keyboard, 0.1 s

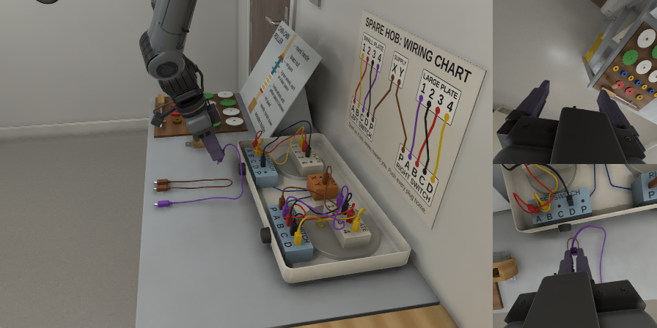R -67 489 816, 36 93 8, 20 1 -98, 11. L -296 374 1491, 0 100 0, 49 0 -87, 94. Base. Camera 589, 1 54 84, 100 -1 0

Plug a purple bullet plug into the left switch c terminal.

R> d12 r1 w6 i1 l5 x11
